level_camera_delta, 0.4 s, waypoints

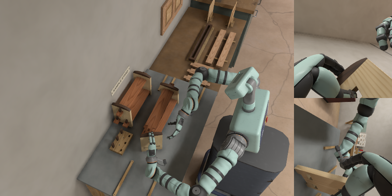R 97 1371 794, -72 70 0, -4 -4 -100, 81, tips 12 -9 104, 18 86 105, 4 89 105. L -9 1351 751, -9 2 100, 0 100 -2, 37, tips 12 -13 105, 16 -63 105, 3 -63 105. Base. Camera 2363, -2 80 60, 100 3 0

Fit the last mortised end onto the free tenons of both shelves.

R511501529485527488500t500499500i500502500m500501500 L479489508504525500485t503463487i500524492m501513496 B500500500
